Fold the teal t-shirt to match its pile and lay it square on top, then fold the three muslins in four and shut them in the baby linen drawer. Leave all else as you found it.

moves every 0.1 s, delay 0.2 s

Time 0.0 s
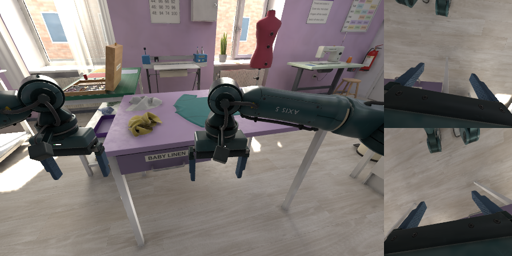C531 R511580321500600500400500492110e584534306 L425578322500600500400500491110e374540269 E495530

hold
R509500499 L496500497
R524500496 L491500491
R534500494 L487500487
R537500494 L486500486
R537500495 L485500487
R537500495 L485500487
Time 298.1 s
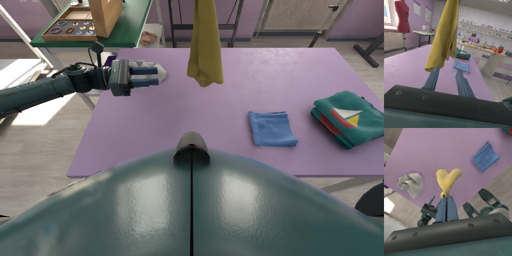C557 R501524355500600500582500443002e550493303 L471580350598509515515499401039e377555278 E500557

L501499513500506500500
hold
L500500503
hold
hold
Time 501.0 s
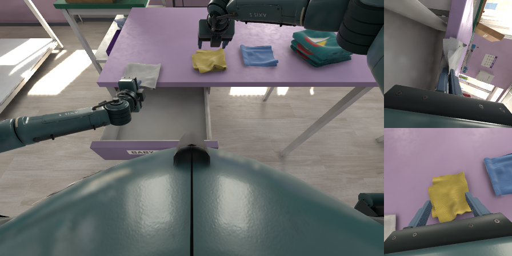C557 R514586399499582557600500501081e564524313 L445605370500534594500406534004e383566280 E500557

hold
L500503499499500500490
hold
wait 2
L500505497498500500512
L500506496498500500527
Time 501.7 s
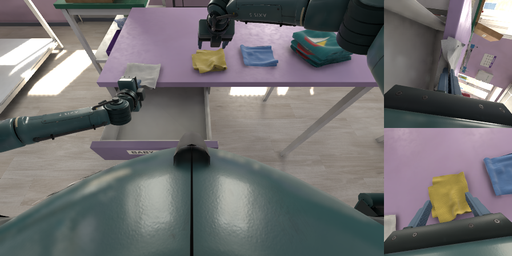C557 R514586399499582557600500501081e564524313 L445605371500533594500406533003e383566280 E500557

L500504496
L500504495499500500526
L500505493
L500506491500500500523
L500507490
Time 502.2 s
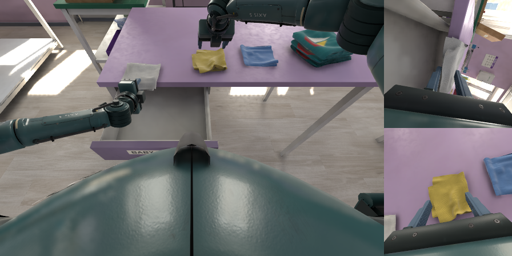C557 R514586399499582557600500501081e564524313 L445607369500535594500406535032e383566279 E500557

L500506490500500500516e498500497
L500505491e498499498
L500504493
L500503496
hold
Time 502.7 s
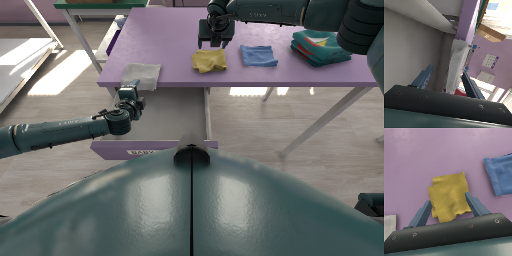C557 R514586399499582557600500501081e564524313 L445610364500535594500406535069e382567278 E500557

hold
L500500500
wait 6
L500499504501500500490
L500498509501500500480
L501497513
L501497515
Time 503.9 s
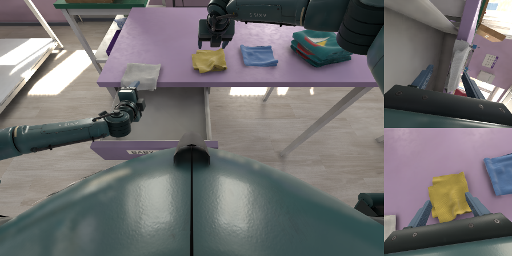C557 R514586399499582557600500501081e564524313 L445610364500534594500406534065e382567277 E500557

L500496515
L500495513
L500495510
L500496506
L500495503
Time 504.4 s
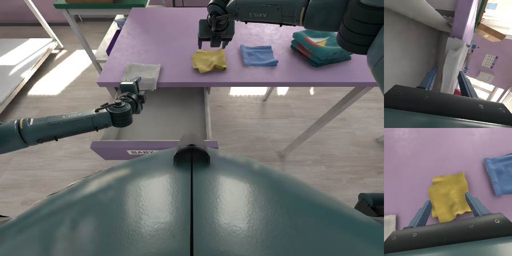C557 R514586399500582557600500501081e564524313 L445609371500534594500406534049e384567280 E500557

L500493501
L500492500
L499493499
L500492497
L500492496
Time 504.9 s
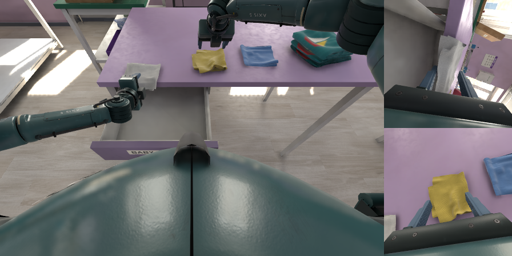C557 R514586399499582557600500501081e564524313 L445606372500534594500406534049e384565281 E500557

L500493497
L500494498
hold
hold
hold
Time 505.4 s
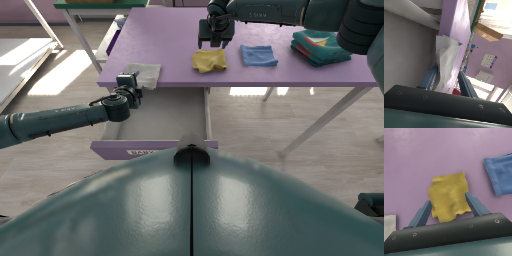C557 R514586399499582557600500501081e564524313 L445602371500534594500406534049e382564281 E500557

L500500500
L500500500500500500486
hold
L500501499500500500478
L500502499
L499503499500500500482
L500504499
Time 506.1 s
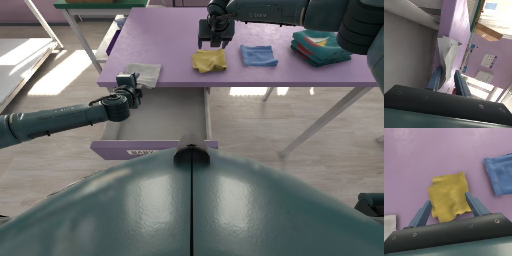C557 R514586399499582557600500501081e564524313 L445602371500534594500406534027e382564280 E500557

L500505499500500500486
L500505499
L500505499
L500503499
hold
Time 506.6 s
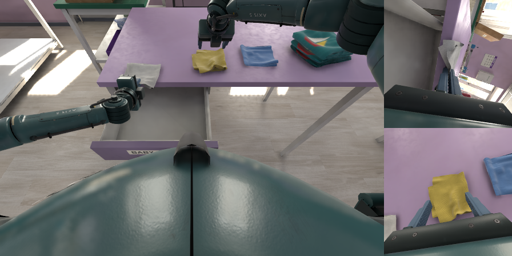C557 R514586399499582557600500501081e564524313 L445604370500534594500406534003e382565280 E500557

hold
L500500494
L501500489499500501500e497497498
L501501485e496496497
L501501485498500500500
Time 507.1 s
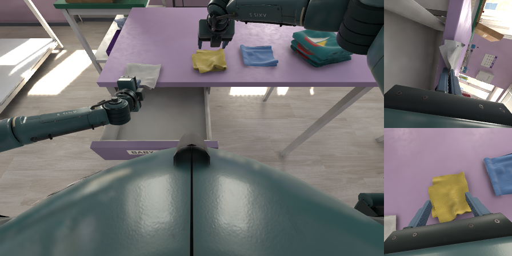C557 R514586399499582557600500501081e564524313 L445604369500534594500406534003e382565279 E500557

L501502484497500500500
L501502484497500500500
L502503482496500500500
L501505481494500500500
L501507481493500500500
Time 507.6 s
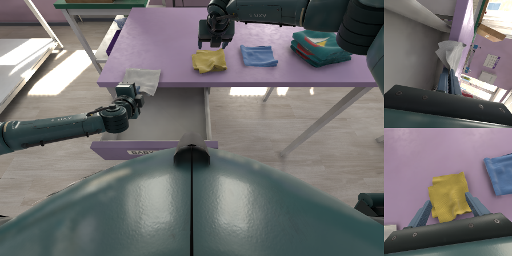C557 R514587399499582557600500501081e564524313 L445605361500538593500407538003e380564277 E500557

L501508481493500500500
L502508483494500500500
L501507486494500500500
L501507488493500500500
L501506489493500500500
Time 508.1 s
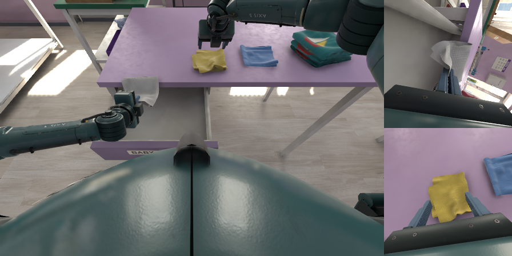C557 R514587399499582557600500501081e564524313 L446609351500548588500412548003e378564275 E500557

L501505490493500500500
L500505491493500500500
L501505493493500500500
L501505494494500500500
L501504495495500500500
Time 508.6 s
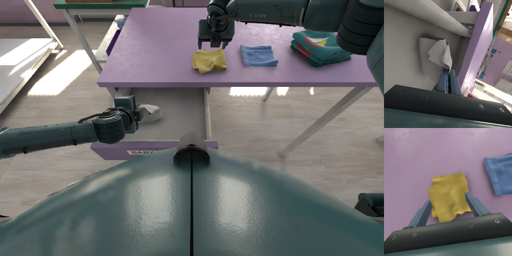C557 R514586399499582557600500501081e564524313 L446612346500558581500419558003e377563274 E500557

L500504496495500500500
hold
hold
hold
hold
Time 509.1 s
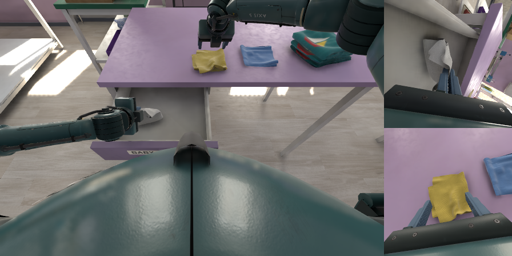C557 R514586399499582557600500501081e564524313 L446614343500565576500424565003e377562275 E500557

hold
L501500500
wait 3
L500494503
L500488505501500500500
L500484507
L499484508502500500500
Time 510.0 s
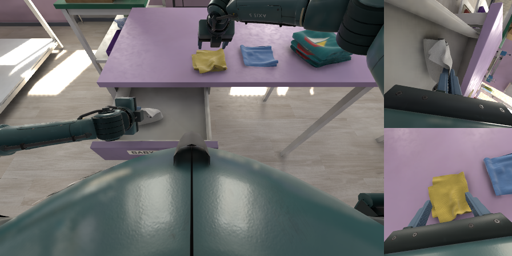C557 R514586399499582557600500501081e564524313 L447613344500565576500424565003e378562275 E500557

L499484510502500500500e500492505
L500486512502500500500e500492506
L500488513502500500500
L500490514502500500500
L500491515502500500500
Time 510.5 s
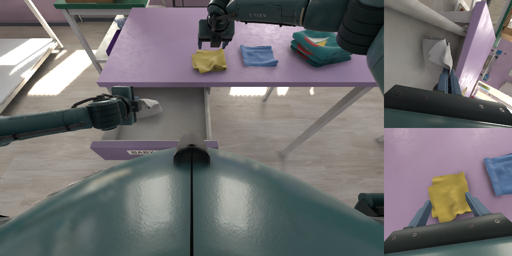C557 R514586399500582557600500501081e564524313 L446605348500563578500422563003e377558277 E500557

L500492516502500500500
L500493517502500500500
L500495517502500500500
L500496517502500500500
L500498515502500500500
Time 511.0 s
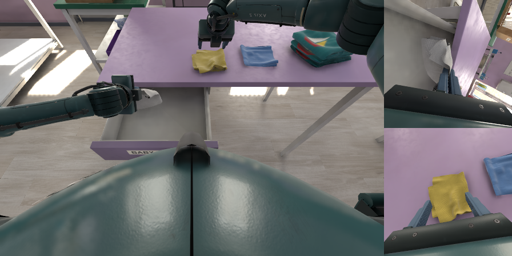C557 R514586399500582557600500501081e564524313 L446600356500560580500420560003e379557280 E500557

L500499510
hold
hold
hold
hold
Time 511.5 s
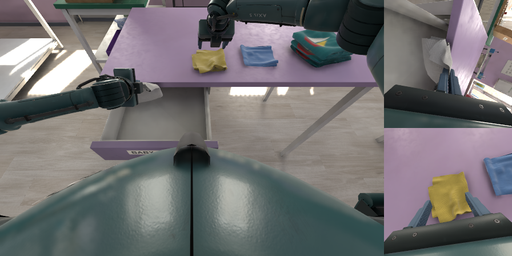C557 R514586399500582557600500501081e564524313 L446599363499558582500418558003e381558282 E500557

hold
hold
L500500499
hold
hold
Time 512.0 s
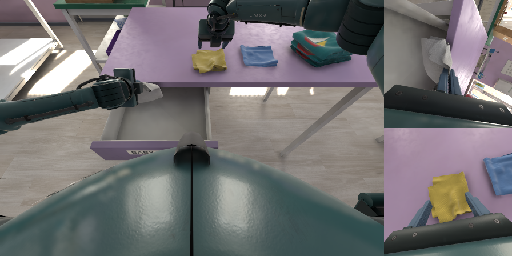C557 R514586399499582557600500501081e564524313 L447599362500558582500418558003e380558282 E500557

hold
hold
hold
hold
hold
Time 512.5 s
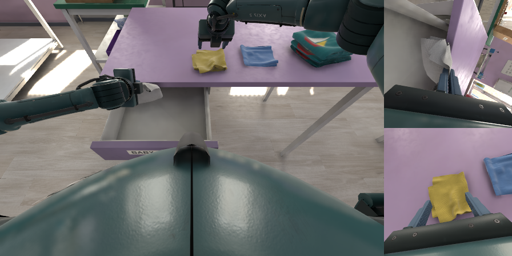C557 R514586399499582557600500501081e564524313 L447599362500558582500418558003e380558282 E500557

hold
hold
L500503505
L500507509
L500510508
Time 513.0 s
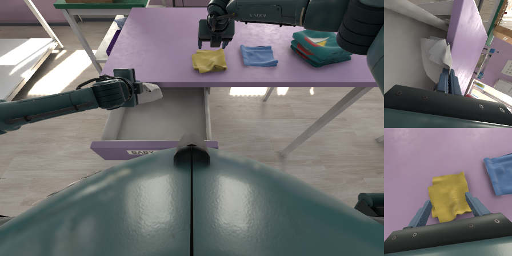C557 R514586399499582557600500501081e564524313 L447599362500558582500418558003e380558282 E500557

L499512503
L499513499
L500514497499500500500
L500514493497500500500
L500513490495500500500
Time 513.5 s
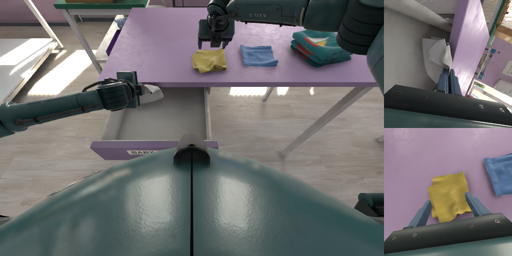C557 R514586399499582557600500501081e564524313 L446604365500558582500418558003e382560282 E500557

L500512486495500500500
L500512484494500500500
L500511483494500500500
L500511483494500500500e497497498
L500511484494500500500
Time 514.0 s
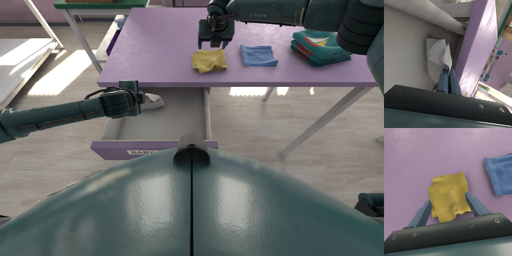C557 R514586399499582557600500501081e564524313 L446611359500564577500423564003e381561281 E500557

L500509486494500500500
L500509488494500500500
L500508489493500500500
L500508490493500500500
L500508491493500500500
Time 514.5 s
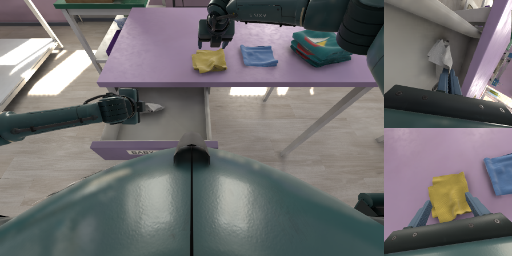C557 R514586399499582557600500501081e564524313 L446616351500571570500430571003e380561280 E500557

L500508492493500500500
L501507492493500500500
L501506493493500500500
L500505494494500500500
L500504495494500500500
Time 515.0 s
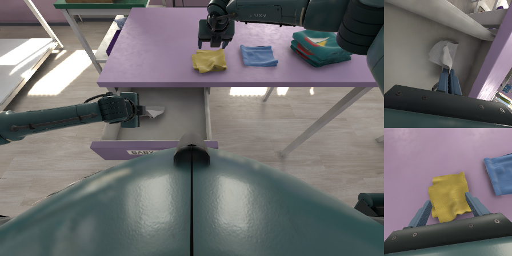C557 R514586399499582557600500501081e564524313 L446620347500579562500438579003e380560280 E500557

L500504495494500500500
L500504496495500500500
L500503497496500500500
L500502498497500500500
hold
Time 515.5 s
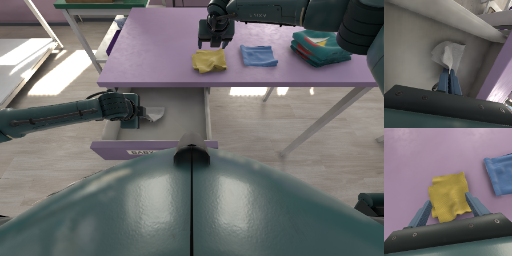C557 R514586399499582557600500501081e564524313 L447623344500585552500448585003e381560281 E500557

hold
hold
L500502498498500500500
L500504497497500500500
L500505497496500500500
L499506497495500499500
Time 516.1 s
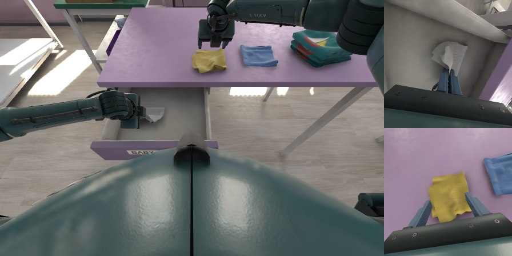C557 R514586399499582557600500501081e564524313 L447624343500587549500451587003e381560281 E500557

L499507497494500499500
L500507496494500500500
L501508497494500500500
L500508497495500500500
L500508497495500500500
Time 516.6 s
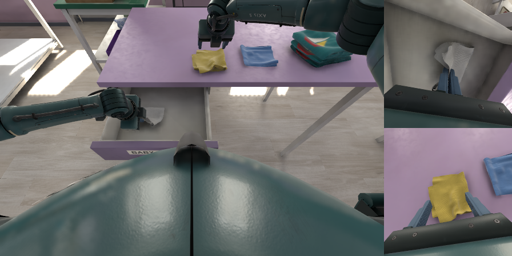C557 R514586399500582557600500501081e564524313 L446627341500591541500459591003e382560282 E500557

L500507498496500500500
L500504499497500500500
hold
L500500500
hold
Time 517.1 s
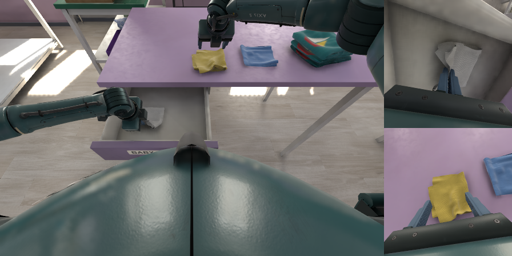C557 R514586399499582557600500501081e564524313 L446630340500594534500466594003e383561283 E500557

L500500500500500500511
hold
L500498499500500500522
hold
L500497499500500500520
L500497499
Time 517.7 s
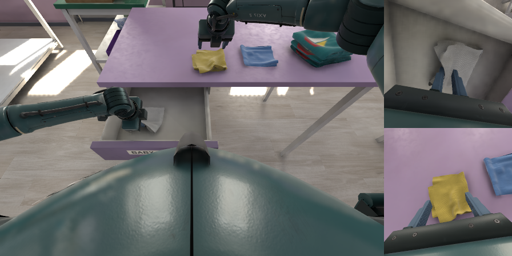C557 R514586399499582557600500501081e564524313 L447630340500594534500466594023e383561283 E500557

L500497499500500500520
L500498499
L500498499500500500519
L500497499
L500497499500500500520
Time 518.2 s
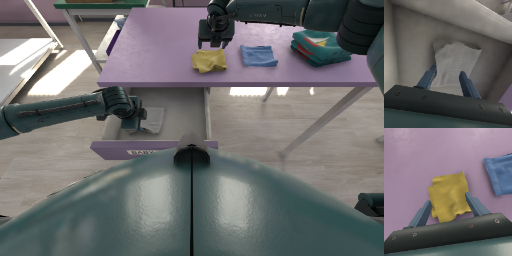C557 R514586399499582557600500501081e564524313 L447629340500594534500466594056e383560283 E500557

L500498499
L500498499500500500520
L500498499
L500498499
hold
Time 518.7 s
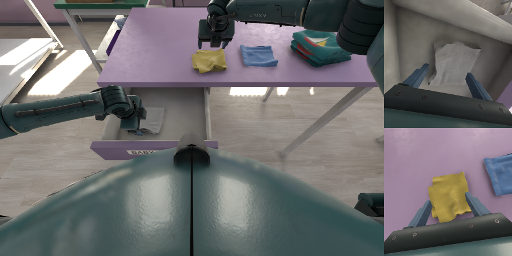C557 R514586399499582557600500501081e564524313 L447628339500594534500466594094e382560283 E500557

L500499500
hold
hold
R501502500500500500491 L500490500503500500494
R502504500 L500480501506499500487
R502506499 L500475503508499500500
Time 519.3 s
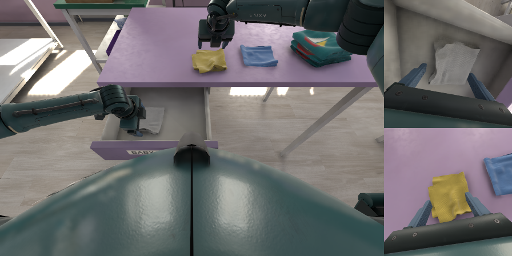C557 R514586399499582557600500501081e564524313 L446627339500594534500466594099e382559283 E500557

R502507499 L500478504509500500489
R503508500 L501480505510500501500
R503509500 L502481506511500501493e497494499
R503509499 L503483508512500500500
R502510499 L504484509512500500492
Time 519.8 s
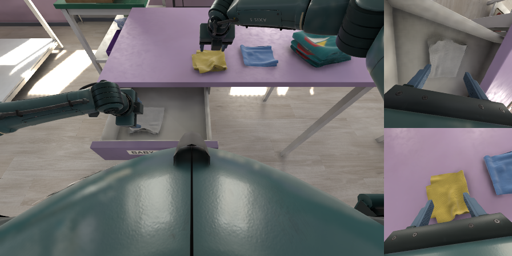C557 R515589399499582557600500501072e565525313 L446617340500589545499455589079e379557281 E500557

R502510500 L504486509512500500500
R502510500 L504487509513500500495
R502510500 L502489509513500500500
R501510499 L501491508512500500500
R501510500 L500493507512500500500
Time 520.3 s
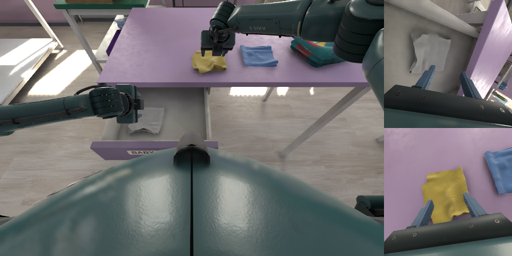C557 R517595399499582557600500501072e565528313 L448608345499576565499435576059e379557280 E500557

R500508500 L500494506512500500497
R501508500 L500495506512500500500
R501507500 L500496506511500500500
R501507500 L500498505510500500500
R500505500 L500499504508500500500
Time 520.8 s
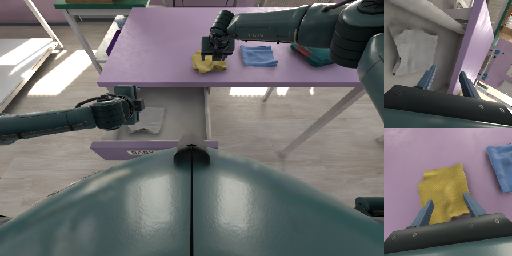C557 R517599399499582557600500501072e565530314 L449604348500560580499420560056e379559278 E500557

L500499502505500500500
R500501500
hold
R500500500
hold
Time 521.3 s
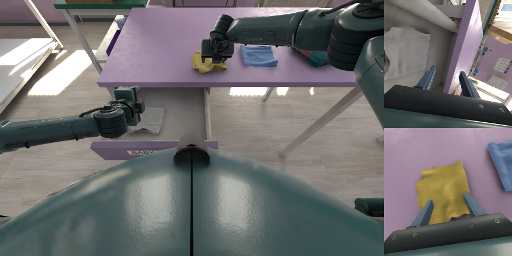C557 R517602399499582557600500501072e565532314 L449603350500550587499413550056e379562277 E500557

R500501500
R500503500
R500504500
R500504500
R500503500
R500504500
R500504500
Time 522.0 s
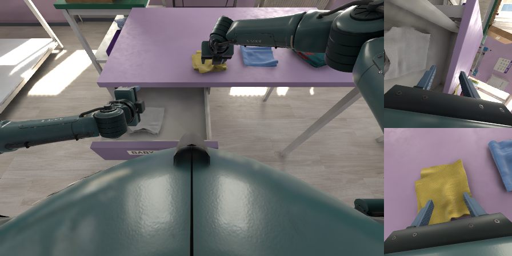C557 R517603399499582557600500501072e564533314 L449603350499550587499413550056e379562277 E500557

R500504500
R500503500
R500503500
R500504500
R500505500
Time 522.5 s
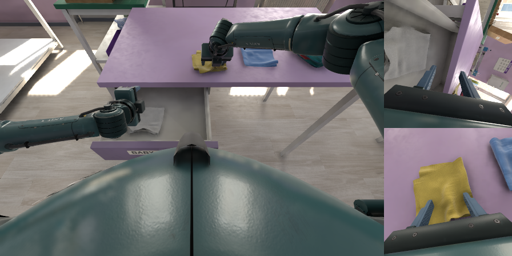C557 R517605399499582557600500501072e564534314 L449603350499550587499413550056e379562277 E500557

R500500500
hold
hold
hold
hold
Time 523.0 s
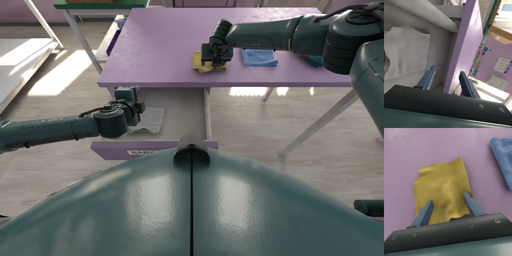C557 R517605399500582557600500501072e564534314 L449604350499550587499413550056e379562277 E500557

hold
R500501500500500500505
R499501500
R498501500500500500507
R497501500
R497502500500500500505
R496502500
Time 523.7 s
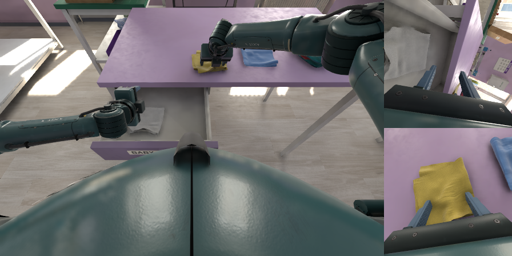C557 R517605399499582557600500501081e564534314 L449603350499550587499413550056e379562277 E500557

R497502500
R497502500
hold
hold
hold
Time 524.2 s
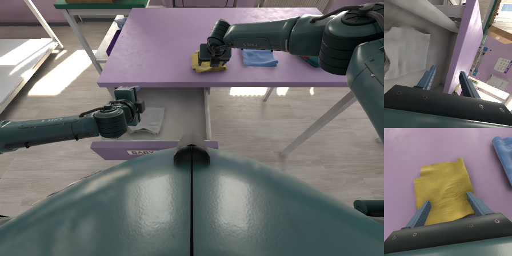C557 R516605399500582558600500500087e563534314 L449603350499550587499413550056e379562277 E500557

R498502499
R496502499
R492502499
R488502498
R484502496
R481502495
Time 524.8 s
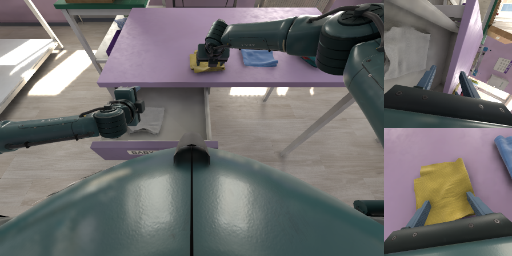C557 R514605398499582558600500500087e561534314 L449603350499550587499413550056e379562277 E500557

R480502493
R479502491
R478502489
R478502488
R479502486
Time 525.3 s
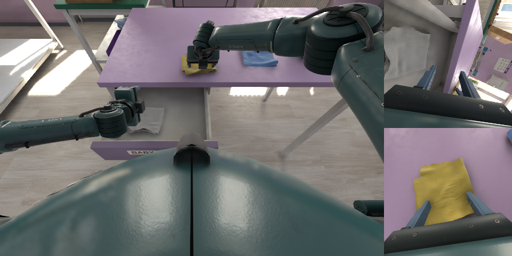C557 R504605395500582558600500500087e556534314 L449603350499550587499413550056e379562277 E500557

R481502485
R482502484
R484502483
R486502483
R488502482
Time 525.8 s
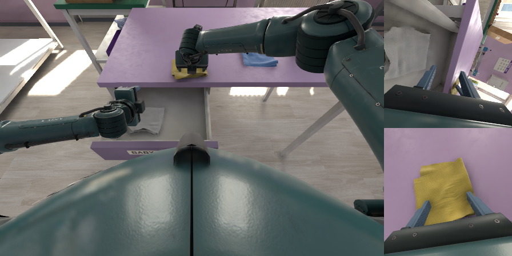C557 R494605388500582558600500500087e551533315 L449603350499550587499413550056e379562277 E500557

R490502483
R493502483
R495502485
R497502486
R498502490
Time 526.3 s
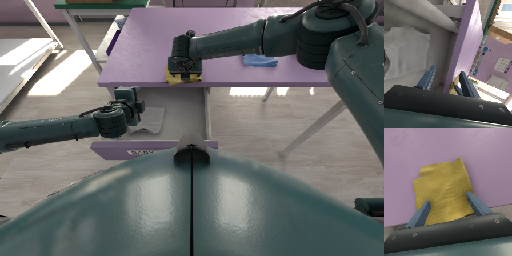C557 R489605379500582558600500500087e551532314 L449603350500550587499413550056e379562277 E500557

R500502495
hold
hold
R500491499
R500480499499500499500
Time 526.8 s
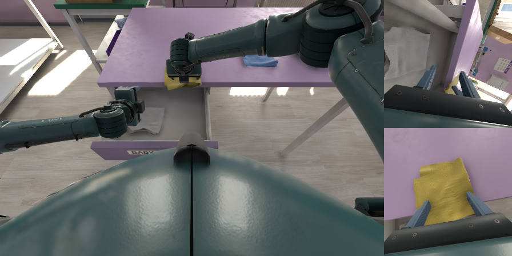C557 R489605376500582558600500500087e552531314 L449603350499550587499413550056e379562277 E500557

R501475500
R502479501500501500500
R507483503
R513486506501501500497
R521489509
